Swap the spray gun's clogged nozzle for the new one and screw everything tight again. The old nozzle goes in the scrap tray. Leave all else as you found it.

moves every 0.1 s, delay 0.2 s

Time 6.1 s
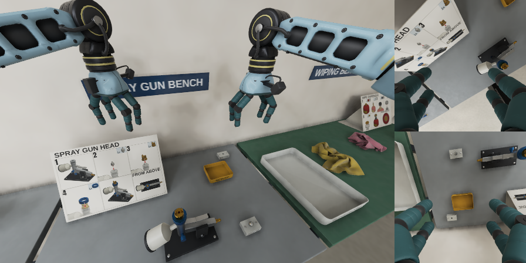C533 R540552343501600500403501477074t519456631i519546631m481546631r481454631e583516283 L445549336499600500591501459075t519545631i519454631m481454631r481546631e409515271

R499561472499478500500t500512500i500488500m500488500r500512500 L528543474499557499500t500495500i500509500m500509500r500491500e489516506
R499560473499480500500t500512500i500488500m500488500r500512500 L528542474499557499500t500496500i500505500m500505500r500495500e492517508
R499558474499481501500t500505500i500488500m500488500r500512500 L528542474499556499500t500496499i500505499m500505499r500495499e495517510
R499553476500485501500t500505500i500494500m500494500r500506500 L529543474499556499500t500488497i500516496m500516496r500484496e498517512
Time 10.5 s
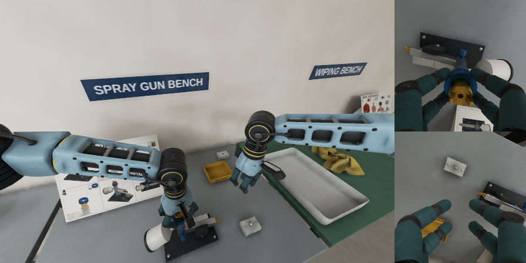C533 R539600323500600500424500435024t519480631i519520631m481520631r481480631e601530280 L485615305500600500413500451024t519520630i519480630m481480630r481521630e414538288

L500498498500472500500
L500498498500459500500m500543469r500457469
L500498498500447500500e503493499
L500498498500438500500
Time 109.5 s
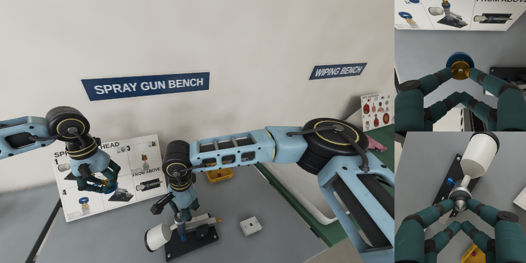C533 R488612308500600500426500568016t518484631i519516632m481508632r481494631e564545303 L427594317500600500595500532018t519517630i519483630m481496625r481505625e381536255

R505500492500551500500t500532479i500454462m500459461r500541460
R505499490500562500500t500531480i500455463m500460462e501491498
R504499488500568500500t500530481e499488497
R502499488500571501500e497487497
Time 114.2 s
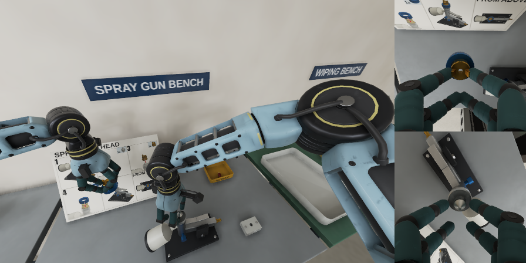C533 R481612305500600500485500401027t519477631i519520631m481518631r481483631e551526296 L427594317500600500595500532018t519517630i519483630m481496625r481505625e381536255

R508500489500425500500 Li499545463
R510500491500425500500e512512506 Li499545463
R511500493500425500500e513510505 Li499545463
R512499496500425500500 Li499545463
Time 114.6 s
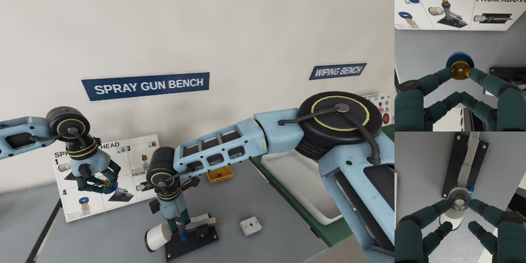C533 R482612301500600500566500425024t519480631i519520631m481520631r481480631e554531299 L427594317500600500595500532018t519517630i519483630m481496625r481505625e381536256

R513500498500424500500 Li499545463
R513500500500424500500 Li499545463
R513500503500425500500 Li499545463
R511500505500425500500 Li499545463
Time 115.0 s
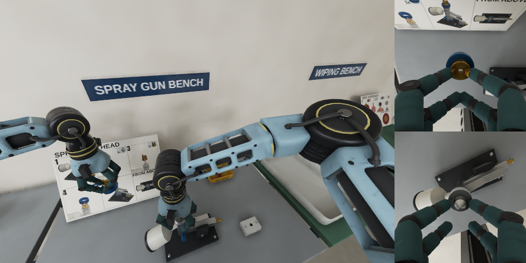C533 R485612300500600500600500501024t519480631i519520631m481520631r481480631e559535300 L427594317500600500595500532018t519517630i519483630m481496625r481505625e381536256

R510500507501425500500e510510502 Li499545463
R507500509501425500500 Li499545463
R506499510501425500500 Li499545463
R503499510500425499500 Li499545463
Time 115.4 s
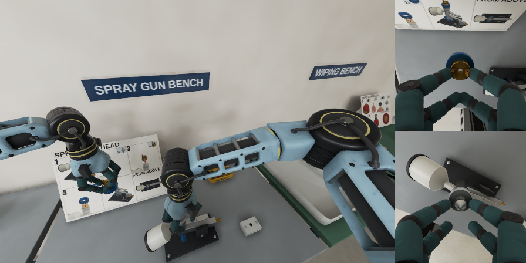C533 R489613301500600500564500577024t519480631i519520631m481520631r481480631e563540302 L427594317500600500595500532018t519517630i519483630m481496625r481505625e381536256

R501499511500424499500 Li499545463
R498500511500424499500 Li499545463
R496500509500428500500e496507502 Li499545463
R497500506500449500500e496503501 Li499545463
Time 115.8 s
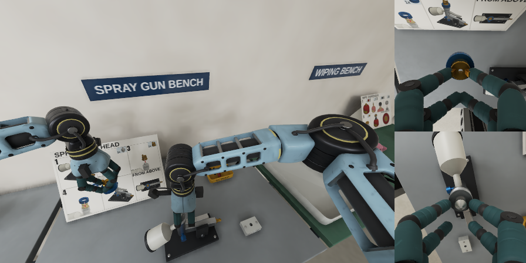C533 R490612305500600500494500600024t519480631i519520631m481520631r481480631e565543302 L427594317500600500595500532018t519517630i519483630m481496625r481505625e381536256

R498499502500472500500e496503501 Li499545463
Li499545463
Li499545463
Li499545463
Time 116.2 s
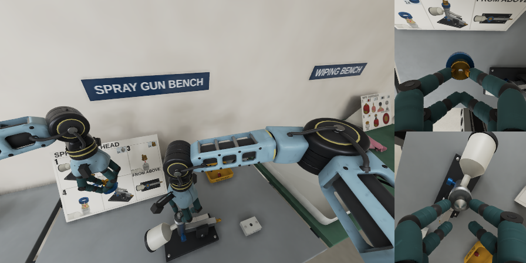C533 R489612308500600500427500568024t519480631i519520631m481520631r481480631e564545303 L427594317500600500595500532018t519517630i519483630m481496625r481505625e381536255

Li499545463
Rt500505500i500495500m500495500r500505500 Li499545463
Li499545463
Rt500505500i500495500m500495500 Li499545463
Rt500505500i500495500m500495500r500505500 Li499545463
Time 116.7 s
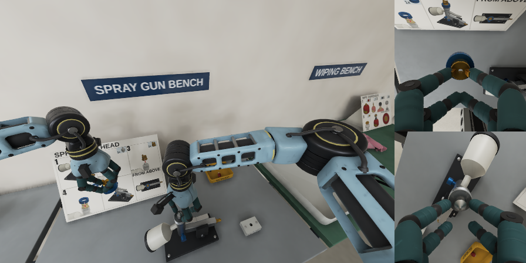C533 R488612308500600500425500566021t519481631i519519631m481519631r481481631e564545303 L427594317500600500595500532018t519517630i519483630m481496625r481505625e381536255

Rt500499500i500499500m500495500r500505500 Li499545463
Rt500499500m500495500r500505500 Li499545463
Ri500500499m500495500r500505500 Li499545463
Rm500495500r500505500 Li499545463
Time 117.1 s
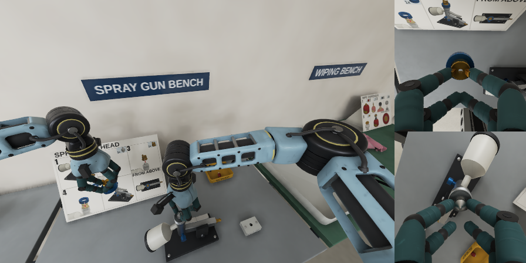C533 R488612308500600500425500566015t519485632i519516632m481513631r481487631e564545303 L427594317500600500595500532018t519517630i519483630m481496625r481505625e381536256

Rm500495500r500505500 Li499545463
Rt500501500i500499500m500498500r500503500 Li499545463
R502500498501504501500t500514494i500480491m500482490r500517490 Li499545463
R503500498501510501500t500526486i500463477m500467474r500533475 Li499545463
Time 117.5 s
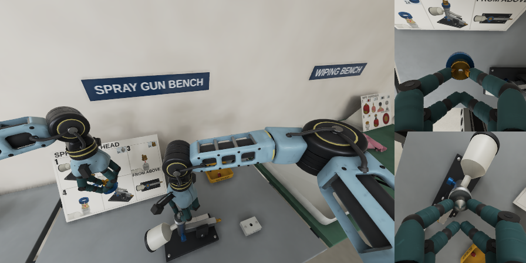C533 R488612308500600500425500566017t519484631i519516631m481507631r481492631e564545303 L427594317500600500595500532018t519517630i519483630m481496625r481505625e381536255

R504500496500521501500t500532479i500455463m500459460r500541461 Li499545463
R505500495500533500500i500456464m500460462r500540463 Li499545463
R505500493500547500500t500530481e501492498 Li499545463
R505500490500559500500i500456464 Li499545463
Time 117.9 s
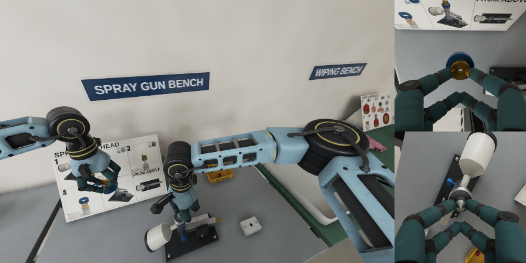C533 R489613307500600500432499573011t518487630i519514630m481504630r481495630e565545303 L427594317500600500595500532018t519517630i519483630m481496625r481505625e381536255

R503499489500567501500 Li499545463
R502500488500571501500 Li499545463
R499500488499572501500 Li499545463
R497499488499572500500e493489498 Li499545463
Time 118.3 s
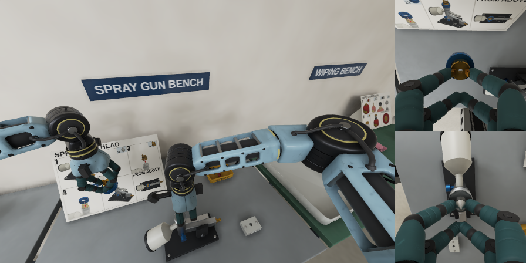C533 R490613305500600501486499599010t518487629i519514630m481504630r481495630e565542302 L427594317500600500595500532018t519517630i519483630m481496625r481505625e381536256

R495499489499572500500e490487497 Li499545463
R493499491500572500500 Li499545463
R492500492500573501500 Li499545463
R491500494500573501500 Li499545463
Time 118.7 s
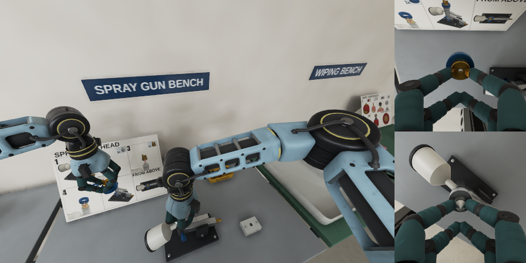C533 R489613301500600500563500577010t518487629i519514630m481504630r481495630e563539301 L427594317500600500595500532018t519517630i519483630m481496625r481505625e381536256

R490499497500573501500 Li499545463
R490499499500572501500 Li499545463
R491499501500572500500e485488495 Li499545463
R491499503500572501500e486488495 Li499545463
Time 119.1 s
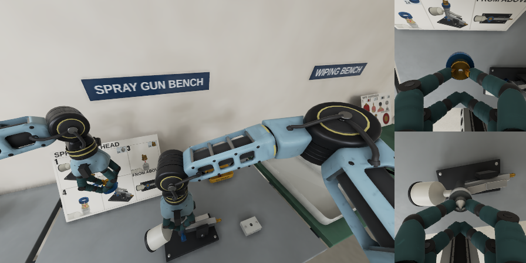C533 R486613300500600500599500515010t518487629i519514630m481504630r481495630e559535300 L427594317500600500595500532018t519517630i519483630m481496625r481505625e381536255

R493499505500572501500e486487494 Li499545463
R494499507500572501500 Li499545463
R496499508500573500500 Li499545463
R498499509501573500500 Li499545463
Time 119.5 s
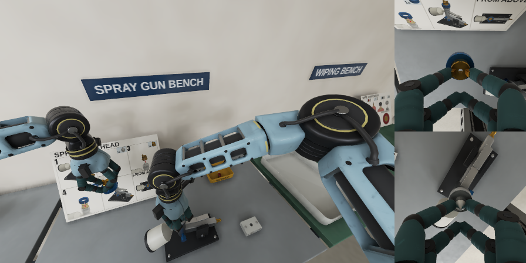C533 R482613301500600500571500430010t518487629i519514630m481504630r481495630e555532299 L427594317500600500595500532018t519517630i519483630m481496625r481505625e381536255

R500500509501573500500 Li499545463
R503499509501572501500 Li499545463
R505499508500572501500 Li499545463
R507499508500572501500 Li499545463
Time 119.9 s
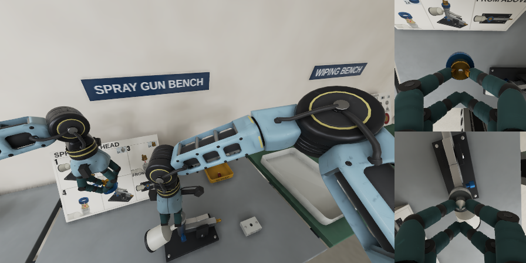C533 R481613304500600500507500400010t518487630i519514630m481504630r481495630e551528296 L427594317500600500595500532018t519517630i519483630m481496625r481505625e381536255

R507499506500560500500 Li499545463
R505499503500538500500 Li499545463
Li499545463
Li499545463
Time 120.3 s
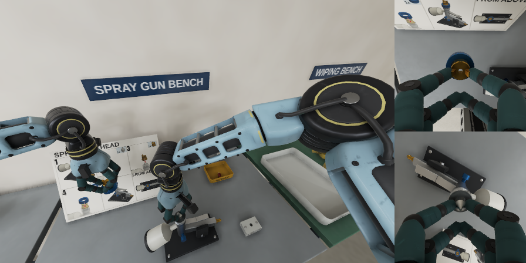C533 R482613308500600500425500433010t518487630i519514630m481504630r481495630e550523294 L427594317500600500595500532018t519517630i519483630m481496625r481505625e381536255

R501499498501501500500 Li499545463
Li499545463
Li499545463
R500500498500500500500 Li499545463
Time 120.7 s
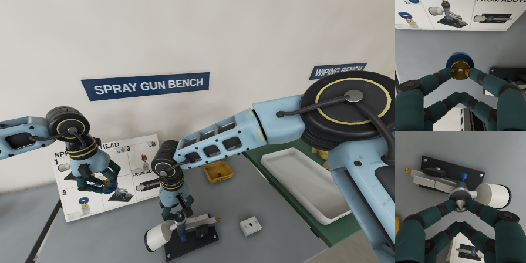C533 R483613308500600500416500445010t518487630i519514630m481504630r481495630e550522293 L427594317500600500595500532018t519517630i519483630m481496625r481505625e381536255

Rt500523487i500463475m500467474r500533474 Li499545463
R500499498500498500500t500508497i500486494m500487493r500513493 Li499545463
R500499498500495500500t500499500i500501500m500501500r500499500 Li499545463
R499499497500486500500t500497500i500503500m500503500r500497500 Li499545463
R498500496500475500500t500496500i500505500m500504500r500495500 Li499545463
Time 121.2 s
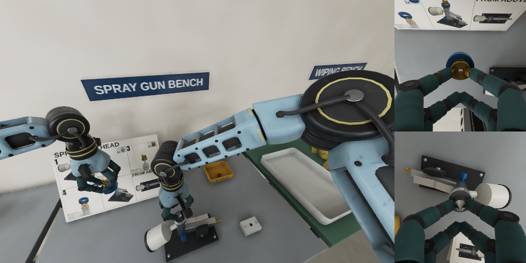C533 R483613308500600500416500445011t518486630i519514630m481505630r481495630e549522293 L427594317500600500595500532018t519517630i519483630m481496625r481505625e381536255

R497500494500457500500t500494500i500507500m500511500r500489500 Li499545463
R496500491500441500500t500493501i500504501m500511501r500489501e501511507 Li499545463
R497499489500431500500t500498501i500501501m500509501 Li499545463
R498499487500426500500t500502500 Li498545463
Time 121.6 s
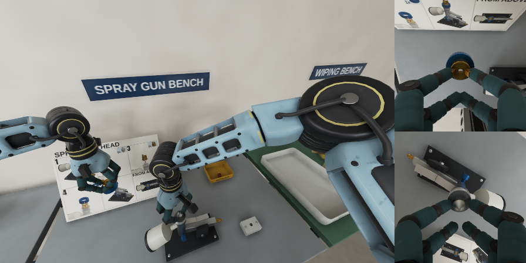C533 R482613307500600500439500421024t518480630i519520630m481513630r481487630e550524295 L427594317500600500595500532018t519517630i519483630m481496625r481505625e381536256

R501499487500425500500t500503500i500499500r500497500 Li498545463
R503499487500425500500 Li498545463
R506499488501425500500m500501500r500499500 Li498545463
R508499489501424500500 Li498545463
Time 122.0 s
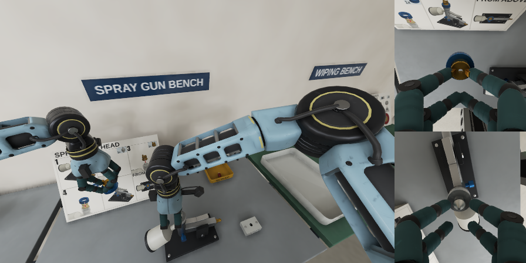C533 R481613303500600500518500402024t518480631i519520631m481519631r481481631e552528297 L427594317500600500595500532018t519517630i519483630m481496625r481505625e381536256

R510500492500424500500 Li498545463
R512500493500424499500 Li498545463
R512500496500425499500e514510504 Li498545463
R513500498500425500500 Li498545463
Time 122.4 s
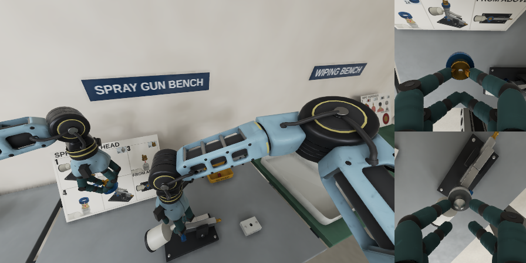C533 R483613301500600500581501441023t518480631i519520631m481520631r481480631e556533299 L427594317500600500595500532018t519517630i519483630m481496625r481505625e381536256

R513500500500425500500 Li498545463
R513500503500424500500 Li498545463
R511499505500424500500 Li498545463
R510499507500424499500 Li498545463
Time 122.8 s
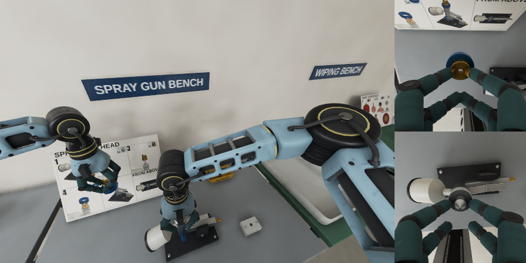C533 R487613300500600500594500534023t518480631i519520631m481520631r481480631e560536301 L427594317500600500595500532018t519517630i519483630m481496625r481505625e381536256

R507499509500425499500e507509502 Li498545463
R505500510501425500500 Li498545463
R502500511500424500500 Li498545463
R501500511500424500500 Li498545463
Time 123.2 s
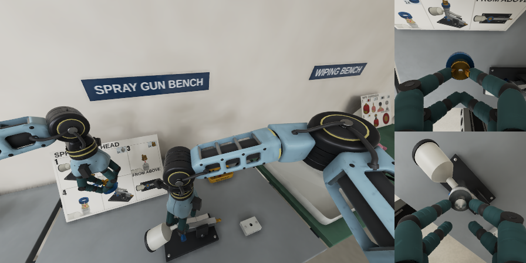C533 R490612303500600500535500594023t518480631i519520631m481520631r481480631e564541302 L427594317500600500595500532018t519517630i519483630m481496625r481505625e381536255

R498499511500424500500 Li498545463
R496500509500428500500 Li498545463
R496500506501448500500e495503501 Li498545463
Re496499500 Li498545463
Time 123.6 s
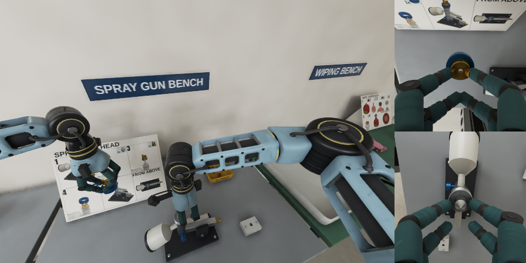C533 R489612307500600500451500587023t518480631i519520631m481520631r481480631e565544303 L427594317500600500595500532018t519517630i519483630m481496625r481505625e381536255

Li498545463
R501499499500498500500 Li498545463
Li498545463
Li498545463
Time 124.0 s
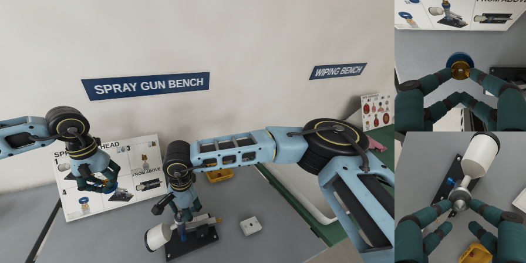C533 R488612308500600500424500565023t518480631i519520631m481520631r481480631e564545303 L427594317500600500595500532018t519517630i519483630m481496625r481505625e381536255

Li498545463
Rt500504500i500495500m500495500r500505500 Li498545463
Li498545463
Rt500504500i500495500m500495500r500505500 Li498545463
Rt500504500i500495500m500495500r500505500 Li498545463
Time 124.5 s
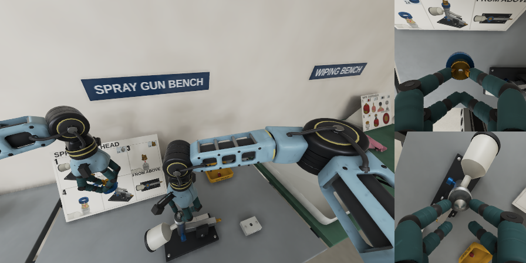C533 R488612308500600500424500565022t518481631i519519631m481519631r481481631e564545303 L427594317500600500595500532018t519517630i519483630m481496625r481505625e381536255

Rt500499500i500499500m500495500r500505500 Li498545463
Rt500499500m500495500r500505500 Li498545463
Ri500500499m500495500r500505500 Li498545463
Rm500495500r500505500 Li498545463
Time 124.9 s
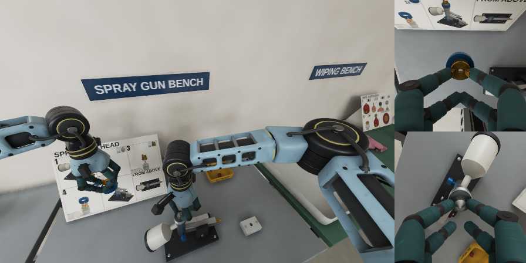C533 R488612308500600500424500565015t518484631i519516632m481513631r481487631e564545303 L427594317500600500595500532018t519517630i519483630m481496625r481505625e381536255

Rm500495500r500505500 Li498545463
Rm500497500r500503500 Li498545463
R502499498500504500500t500513495i500480492m500482490r500517491 Li498545463
R503500497500510500500t500525487i500463478m500466474r500533475 Li498545463
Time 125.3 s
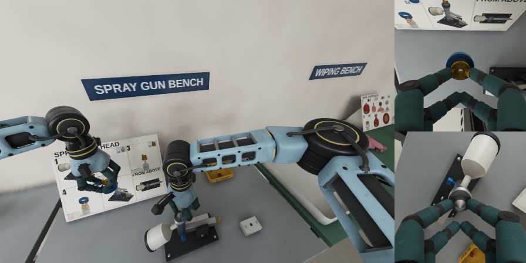C533 R488612308500600500424500565017t518483631i519516631m481507631r481493631e564545303 L427594317500600500595500532018t519517630i519483630m481496625r481505625e381536255

R504500496500521500500t500532480i500455464m500459460r500541461 Li498545463
R505500494500533500500t500530481m500460462 Li498545463
R505499492500547500500m500460462 Li498545463
R505499490500559500500 Li498545463
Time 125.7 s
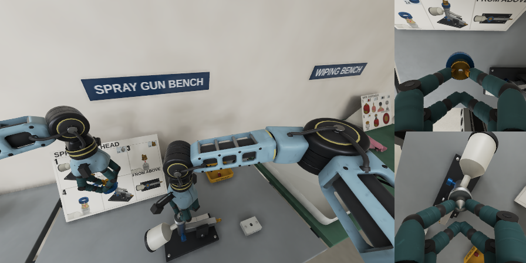C533 R489612307500600500431500572011t518487630i519514630m481504630r481495630e564545303 L427594317500600500595500532018t519517630i519483630m481496625r481505625e381536255

R504499488500567500500t501529482 Li498545463
R502500487500571501500 Li498545463
R499500487500572501500e496489498 Li498545463
R497499488500573501500 Li498545463
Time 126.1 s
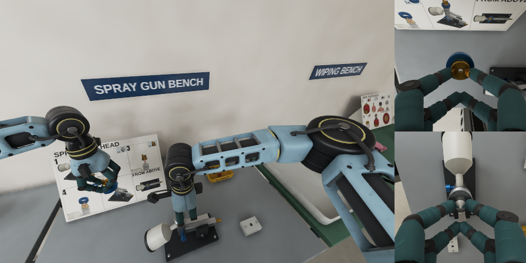C533 R490612305500600500484500599010t518487629i519514631m481504630r481495630e565543302 L427594317500600500595500532018t519517630i519483630m481496625r481505625e381536255

R495499489500573500500 Li498545463
R493499490500573500500 Li498545463
R491500492500573500500 Li498545463
R491500494500572501500e487489497 Li498545463
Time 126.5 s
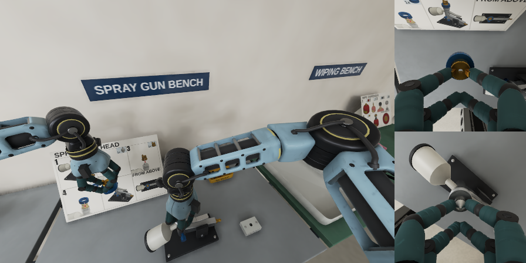C533 R489613302500600500554500584010t519487629i519514631m481504630r481495630e563540302 L427594317500600500595500532018t519517630i519483630m481496625r481505625e381536255

R490500497500572501500i500455463e486488496 Li498545463
R490499499500573501500 Li498545463
R490499501500573501500 Li498545463
R491499503500573501500 Li498545463
